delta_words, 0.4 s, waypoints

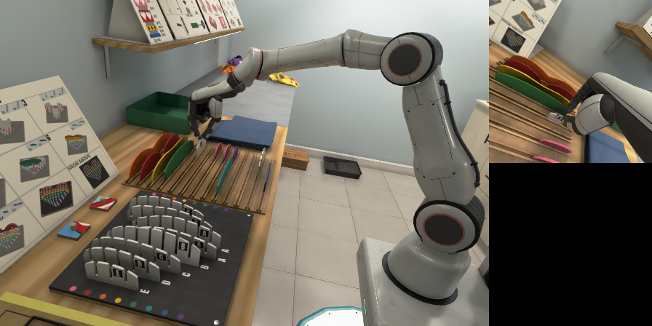R -99 394 946, -9 100 2, -96 -9 27, 0, tips 22 52 176, 23 82 178, 9 62 106, -14 57 94, -30 55 85. Base. Camera 1302, 5 46 89, 99 -12 0

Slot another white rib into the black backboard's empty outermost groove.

R down 9 tipaway 0t500499501i500500500m500500500r500500500l500500500 B500500500
